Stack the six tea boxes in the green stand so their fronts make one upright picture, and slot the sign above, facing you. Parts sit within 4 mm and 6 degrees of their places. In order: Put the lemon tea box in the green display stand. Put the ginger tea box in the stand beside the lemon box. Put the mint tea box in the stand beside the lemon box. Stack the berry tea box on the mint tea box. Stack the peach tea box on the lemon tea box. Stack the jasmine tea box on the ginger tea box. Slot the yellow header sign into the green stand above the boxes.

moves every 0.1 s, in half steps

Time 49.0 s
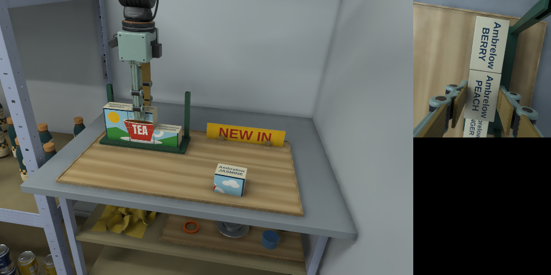C529 R453591464499600499513501599049e441444365

R500500500500500500521
hold
hold
hold
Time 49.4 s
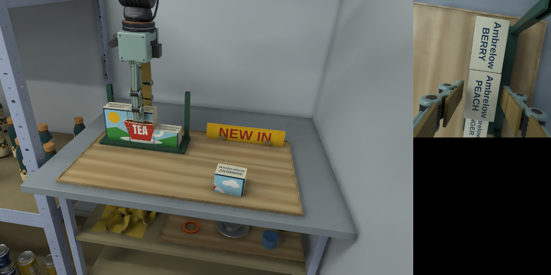C529 R453591464499600499513501599071e441444365

hold
hold
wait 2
R500486500
R500472500
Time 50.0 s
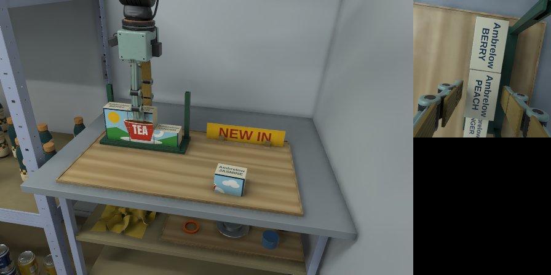C529 R453589464499600500513501599071e441444364

R504454497
R509446492500502500500
R521448482
R537460471
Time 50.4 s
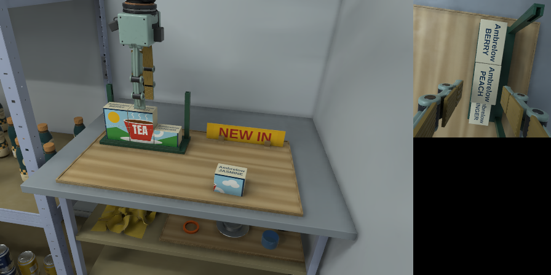C529 R456579461500600500514500599071e442438360

R555484457
R569500446500502500500
R580510438500504498500
R583516433
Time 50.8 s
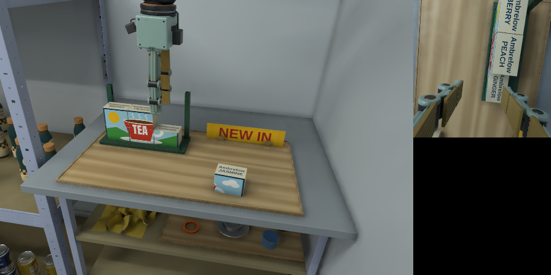C529 R469579451500600501516499599071e449431352

R587522433498502498500
R587528433498504498500
R585532433498504498500
R583534433498504498500
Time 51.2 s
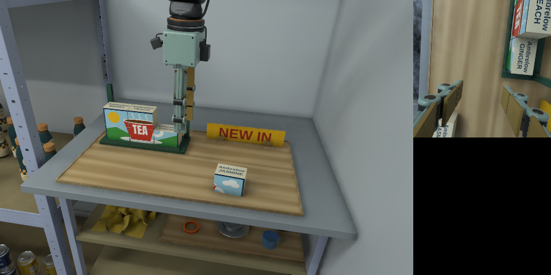C529 R490585435500600501518499598071e460428346

R585536435498504498500
R583538435498504498500
R585536433
R583530433498502498500
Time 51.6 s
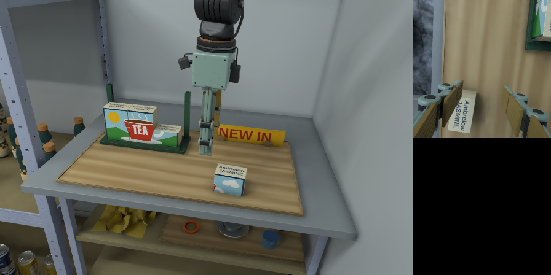C529 R508593421499600501520499598071e471428342

R575524443500502498500
R562520452
R546514465497502496500
R530512476
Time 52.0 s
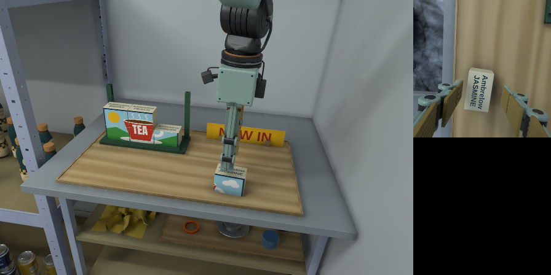C529 R520597411499600501522500598071e480428338

R514506487
hold
hold
hold
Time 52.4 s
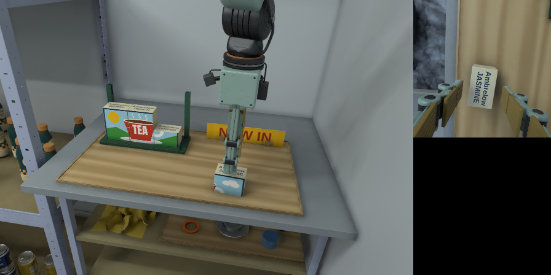C529 R521598410500600500522500598071e481429338

R500506502
R500516500
R498526500
R498534498
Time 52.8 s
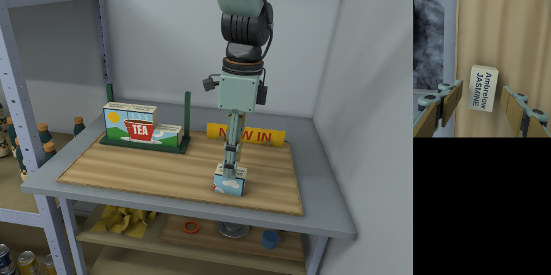C529 R521601410500600500522500598071e482430339

R500538498
R500536500
R500526500
R500518500
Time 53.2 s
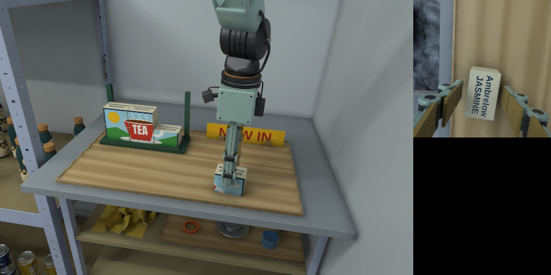C529 R521608410500600500522500598071e483434342

R500510500
R500504500
hold
R500500500500500500477
hold
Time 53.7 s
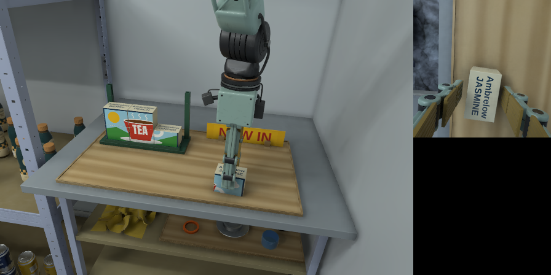C529 R521609410500600500522500598071e484435343

hold
hold
hold
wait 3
R496488503
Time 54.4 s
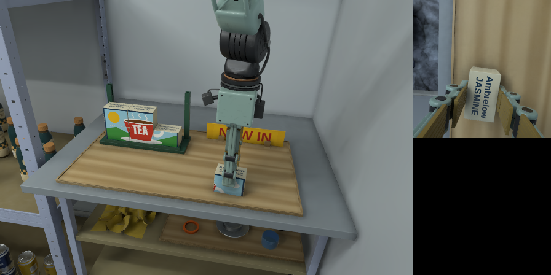C529 R521609410500600500522500598049e484435343

R493472507
R483452519
R471440532
R460430544500498500500
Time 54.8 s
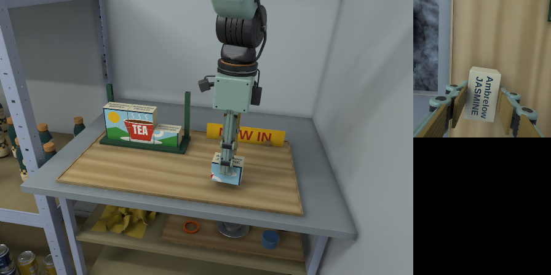C529 R518600414500600500522500598049e479431341

R452426550
R448428557500496500500
R442432562
R441442564500496502500
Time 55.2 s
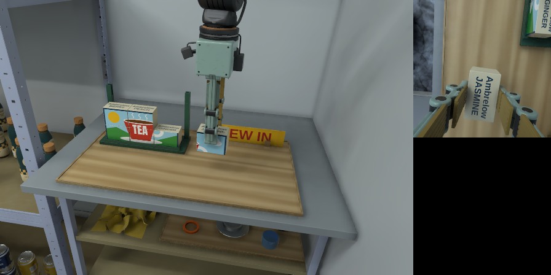C529 R506584426501600500520500598049e469426341

R440452568500496502500
R434464571500496502500
R429478577500496502500
R431492576502496502500
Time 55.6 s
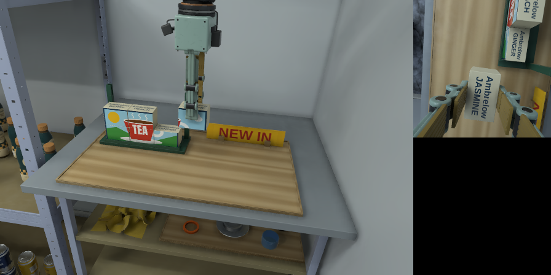C529 R492576441501600499517501599049e461429347

R431498576502496502500
R436502569502496502500
R444506561
R458514545502498502500
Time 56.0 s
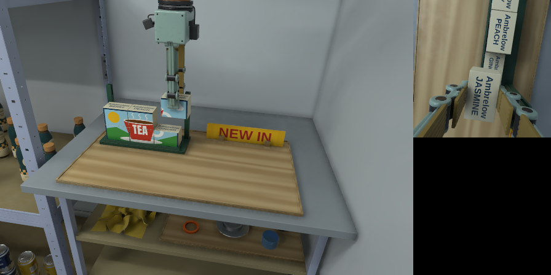C529 R480576454501600499514501599049e454436356

R469526532
R485542519
R494550509
R498542502
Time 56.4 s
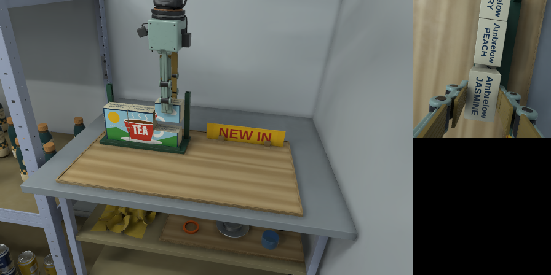C529 R475584461500600499514501599049e452442361

R500530500
R500516498
R500506500
hold
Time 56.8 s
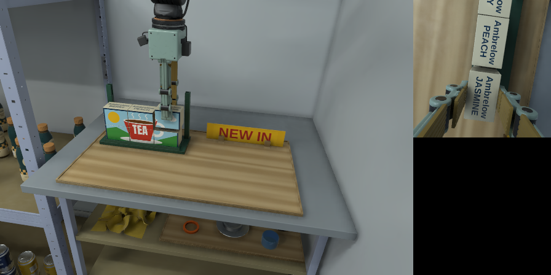C529 R474588461500600499514501599049e452443362

hold
R500502500
R498504500
R494506501
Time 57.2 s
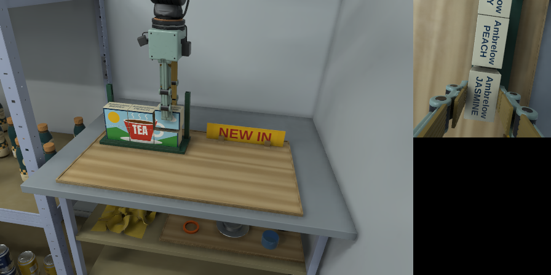C529 R474588461500600500514500599049e452443362

R492508501
R494510501
R496510501
R496508501
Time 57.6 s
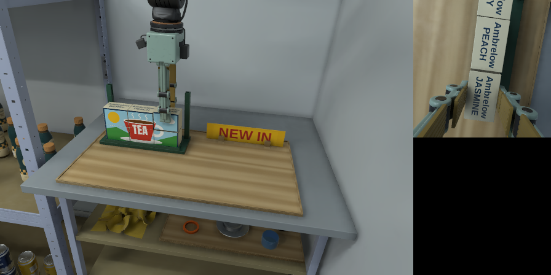C529 R473590461500600500514500599049e452444363

R498504500
hold
R500500500
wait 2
R500500500502498500521
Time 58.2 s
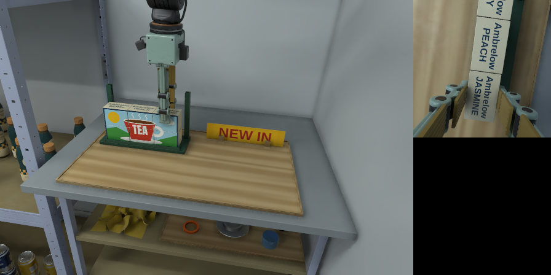C529 R473591461500600500514500599049e452444363

hold
R500500500500500500500
hold
hold
